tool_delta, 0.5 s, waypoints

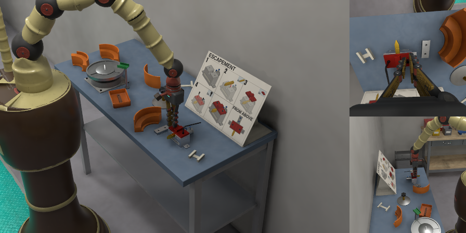R -24 1293 1781, -2 100 0, -58 -1 82, 9. Base. Camera 1380, -1 58 82, 100 1 0

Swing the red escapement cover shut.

R501499500500499500496 B500500500
